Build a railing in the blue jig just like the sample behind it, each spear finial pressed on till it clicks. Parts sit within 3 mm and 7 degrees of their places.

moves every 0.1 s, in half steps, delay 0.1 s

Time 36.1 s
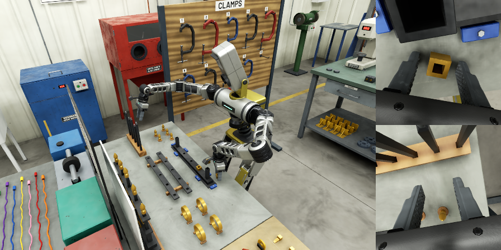C532 R407709612471594483448500586040e478672665 L536752508500600500487500599050e574664456

L500500500500500500465
hold
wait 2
L496480504500498500500
L488460512500494500500e487474509
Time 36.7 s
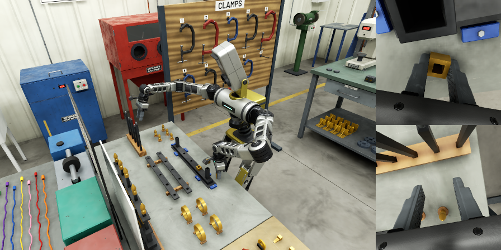C532 R407709612471594483448500586040e478672665 L536752508500600500487500599026e574664456

L469454533500488500500
L451456553500482500500
L438460564499478498500
L433466569500478500500
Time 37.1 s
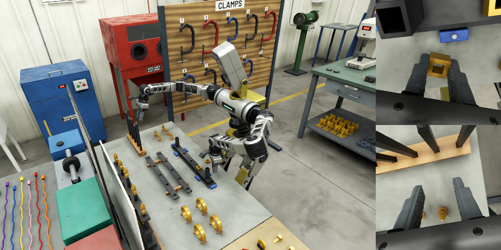C532 R407709612471594483448500586040e478672665 L529743515500600500479500598026e566659459

L431476568500478500500
L426484563501478502500e428496558
L419496558501478502500e434504560
L417504552501480502500e442512558
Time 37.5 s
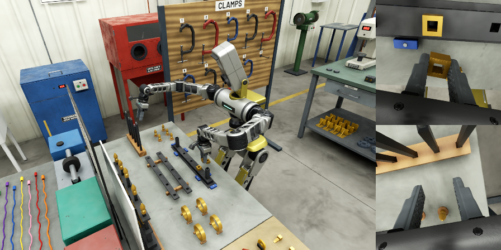C532 R406709612471594483448500586040e478672665 L514737529501600500462501593026e548658471

L427510543501482502500e451514555
L442510531501486502500
L466506517501492502500
hold
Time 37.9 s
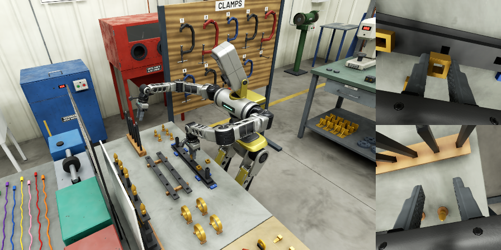C532 R406709612471594483448500586040e478673665 L498739538500600500450500586026e537661483

L500500500500500500500
hold
hold
L502520499
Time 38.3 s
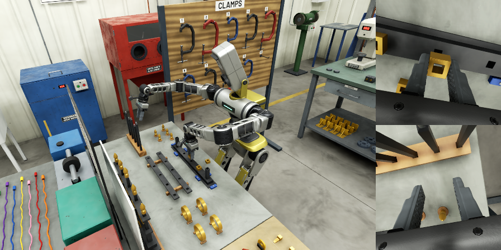C532 R406709612471594483448500586040e478672665 L496739539500600500449500586026e536661484

L502538499499500503500
L500534500
L500520500
L499510498
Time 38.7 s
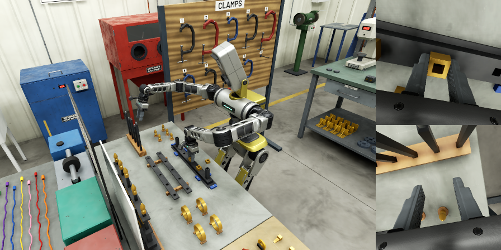C532 R406709612471594483448500586040e478673665 L496745539499600500449500586026e536664484

hold
hold
hold
L500502500500500500524
hold
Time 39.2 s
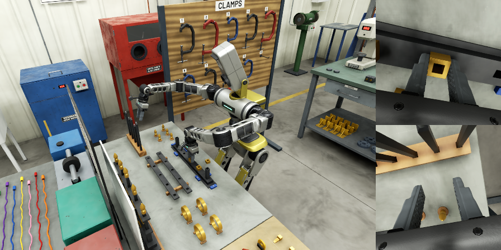C532 R407709612471594483448500586040e478672665 L496746539499600500449500586026e536665484

hold
hold
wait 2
L502474499
L509450500500502500500
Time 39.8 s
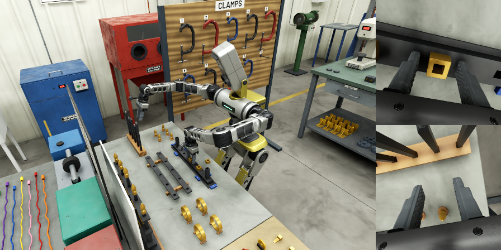C532 R406709612471594483448500586040e478673665 L496746539499600500449500586050e536665484

L531448500500506500500
L560464499499508498500
L582488504501510497500
L591512509501510497500
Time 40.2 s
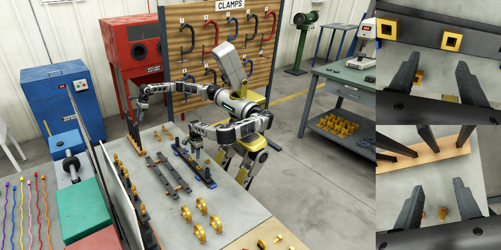C532 R407709612471594483448500586040e478672665 L506736539499600500453500588050e539659481

L584524508500510500500
L568524507500508500500
L538514504
hold
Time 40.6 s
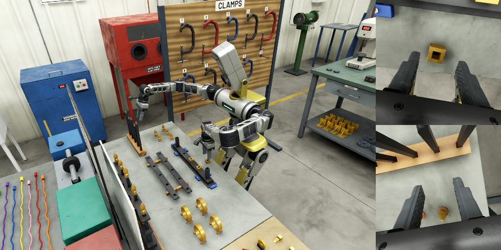C532 R407709612471594483448500586040e478673665 L522740541499600500459500591050e542659477

L500502500
hold
L500500500
hold
L500514500
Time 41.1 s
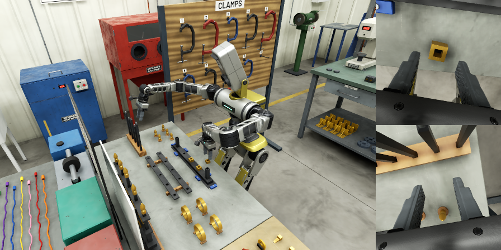C532 R407709612471594483448500586040e478672665 L523741541500600500459500591050e542660477

L500542500500502500500e492520506
L500554500e488528512
L500546500
L500530500500500500500
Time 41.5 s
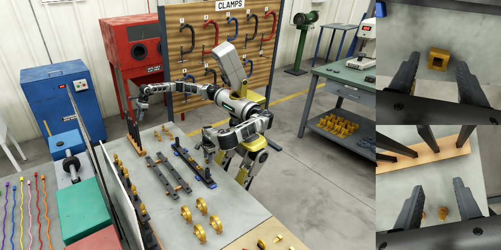C532 R406709612471594483448500586040e478672665 L523749541500600500459500591050e541664478

hold
L499502498
hold
L500500500
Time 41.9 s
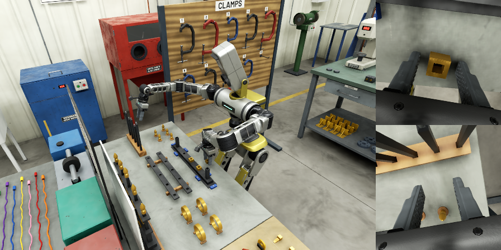C532 R407709612471594483448500586040e478672665 L523752541500600500459500591050e540666478

L500500500500500500460
L500500500500500500460
L500500500500500500468
hold
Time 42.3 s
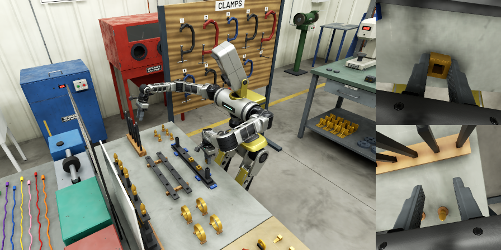C532 R407709612471594483448500586040e478672665 L523752541500600500459500591025e541666478

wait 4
L496480504
L485460510500498500500
L459456525500496500500
L433464540500492500500
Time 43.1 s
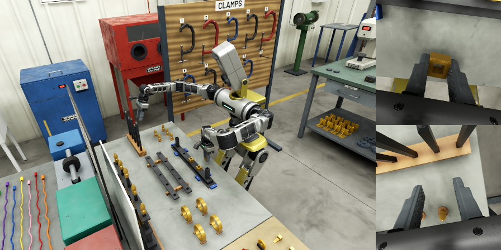C532 R407709612471594483448500586040e478672665 L520746542500600500458500591025e540664479

L419470549500492500500
L413474550500492500500
L409480545500492500500
L409486541501492502500
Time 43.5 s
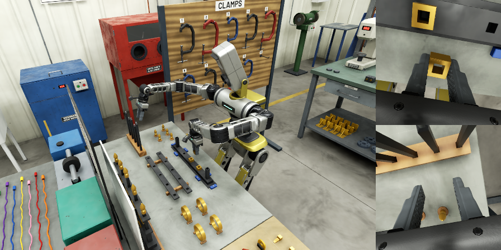C532 R407709612471594483448500586040e478672665 L502740553501600500453500588025e533663489

L419494531501494502500
L434500519501494502500
L460500509
hold
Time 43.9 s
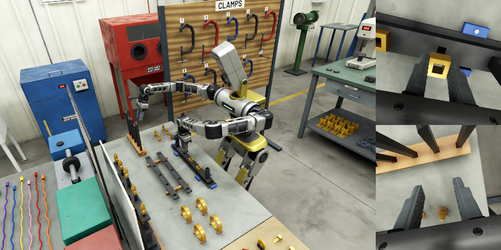C532 R406709612471594483448500586040e478672665 L485739558501600500449500586025e527665501

hold
hold
L500522500
L500540500497500499500
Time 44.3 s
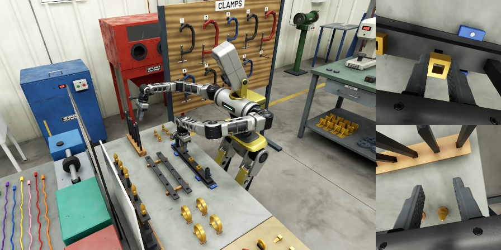C532 R407709612471594483448500586040e478672665 L485739558500600500449499586025e527666502

L502534499
L502520499
L500510500
hold
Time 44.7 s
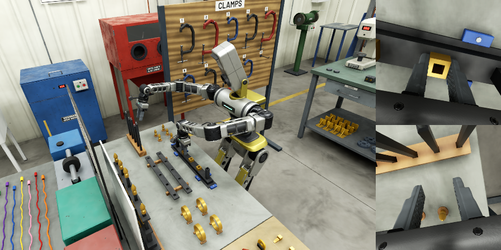C532 R407709612471594483448500586040e478672665 L485746558500600499449501586025e526669504

hold
L500502500500500500525
hold
hold
hold
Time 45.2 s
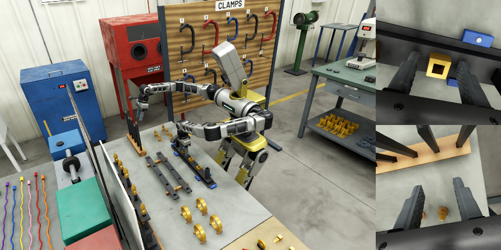C532 R407709612471594483448500586040e478672665 L485746558501600499449501586050e526670504

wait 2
R499518507 L499474498501502502505
R494534510 L500450491504508503500
R481530498 L500440473506518504500
R468512480 L503442456510528506500
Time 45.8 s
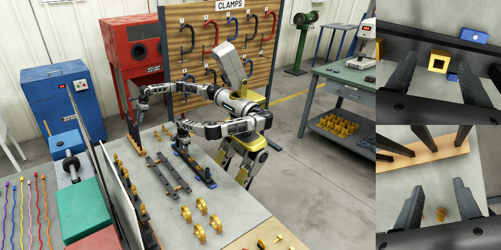C532 R406712613471594483448500586040e479673666 L485741557499600501451499587055e527667501

R459490467 L503446443512534507500
R455476464 L504452436512534510500
R458482469 L507460432510534511500
R463496476 L509466428510534511500
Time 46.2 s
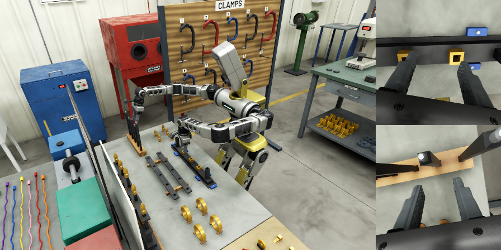C532 R398712607471594482448500586040e473674656 L486729546494599509473489596055e535661486

R466504481 L511474428510534511500
R470504484 L512480425510532511500
R482502491 L512486425508532512500e565502441
L513490422507534514500
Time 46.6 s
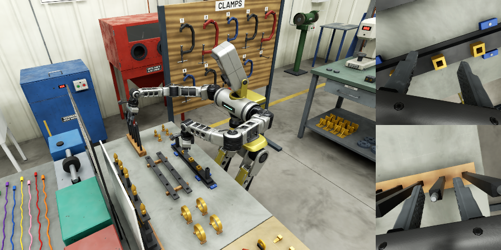C532 R390711603471594482448500586040e468673646 L488722530489598519499481598055e548661471

R500500500 L516492423507534514500
L516496423507532514500
L513498422506532517500
L515500421506532517500
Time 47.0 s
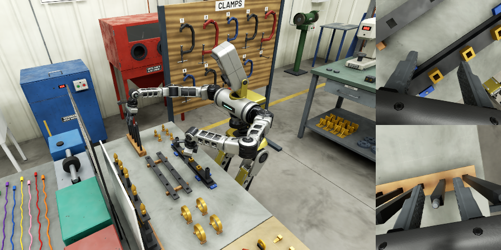C532 R389711602471594483448500586040e468673645 L492721513483595528526477594055e563664461

L516498423506532517500
L516500423505530520500
L516500423505530520500
L515500421503530521500
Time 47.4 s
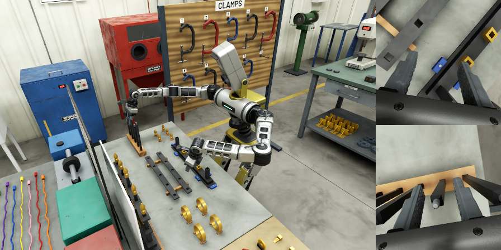C532 R389712602471594483448500586040e468673645 L495720495478590537551479584055e577668455

L515500421503530521500
L514498424503530521500
L511496432503526519500
L509498446502520517500
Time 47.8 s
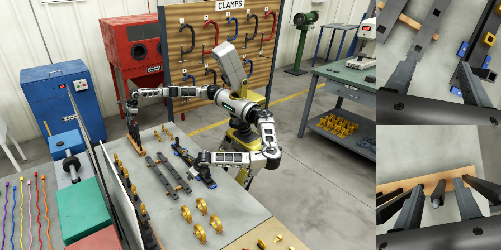C532 R390712602471594483448500586040e468673645 L499720478473585545571486569055e586672453

L506500471501512511500
hold
hold
hold
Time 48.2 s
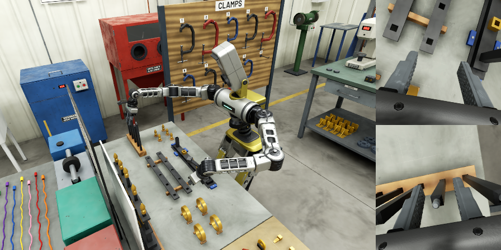C532 R390712602471594483448500586040e468673645 L500720471471582549578491561055e588673453

R500500500500500500460
hold
hold
hold
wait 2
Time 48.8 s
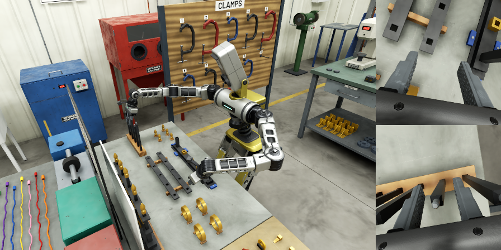C532 R389712602471594483448500586035e468673645 L500720471471583548578491562055e588673453

hold
hold
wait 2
R500474500 L503498479501508506500
R500446500 L507496456502514513500
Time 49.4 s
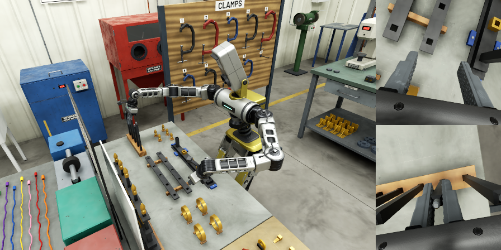C532 R390711602471594483448500586012e468673645 L500720471471582549579492561055e588673453

R504432500 L509496451503516514500
R517438498 L507496456500514513500
R547448495 L504498476500510509500
R580456490 L503500492
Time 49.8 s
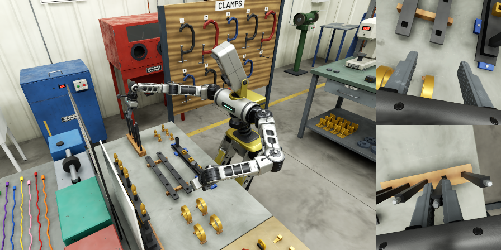C532 R392698602471594483449500586012e468669645 L502719461468579552585500552055e588675453

R597464479
R601472466
R599480451499500498500
R596484441
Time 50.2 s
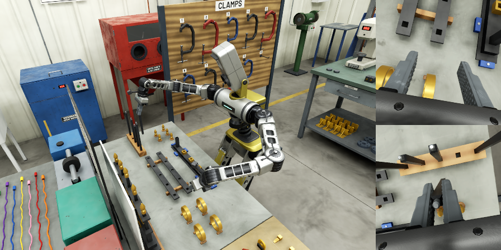C532 R413691597470594483449499586012e472669655 L502719461468579553586500551055e588675453

R592486432e495492494
R586488426
R582490422
R578492419
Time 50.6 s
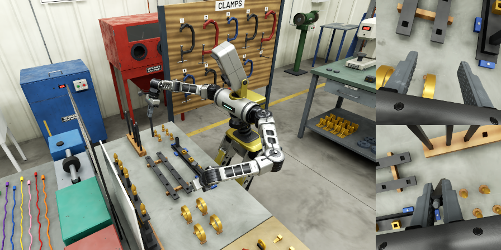C532 R433688582471594483449500586012e472667654 L502719460468579553586500551055e588675453

R577494417
R576496415e477482435 Le500502500
R575494416e481468434 Le502494499
R575494416e486458431 L500500500
